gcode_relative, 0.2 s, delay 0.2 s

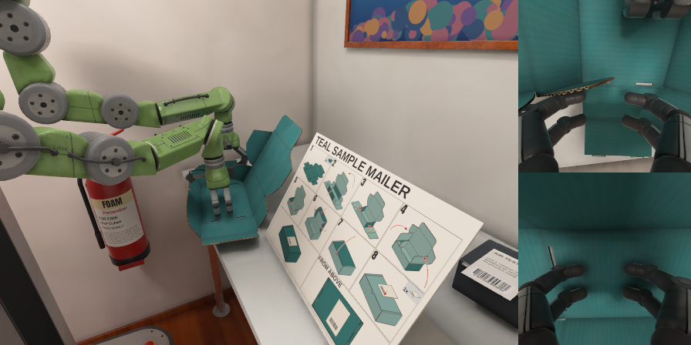R 477 86 2, 4 1 -100, 15 99 1, 49, tips 19 -32 131, 18 33 131, -18 32 131, -18 -32 131. L 548 254 48, 0 -1 -100, -99 16 -1, 49, tips 18 33 132, 18 -32 131, -18 -33 132, -18 33 132. Base. Camera 338 -719 490, 28 86 -42, 94 -34 -7

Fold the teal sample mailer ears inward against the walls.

T1 G91 G1 X0.0 Y0.0 Z0.0 A0.0 B0.0 C0.0 S68.3
T2 G91 G1 X4.6 Y24.0 Z0.7 A0.0 B0.0 C0.0 S49.1
T2 M100 (index) 0.0 -0.4 1.0
